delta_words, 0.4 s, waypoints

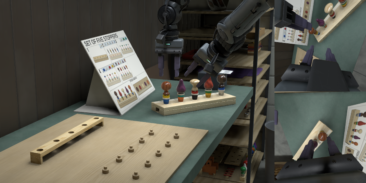R 113 292 1502, 0 100 0, -97 0 24, 46. L 189 286 1384, -43 71 56, 72 64 -25, 43. Base. Camera 439, 0 23 97, 100 1 0

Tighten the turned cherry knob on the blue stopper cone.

R left 6 down 4 away 2 ccw 49 L left 12 down 19 away 21 tipaway 20 ccw 17 tipright 10 B500500500
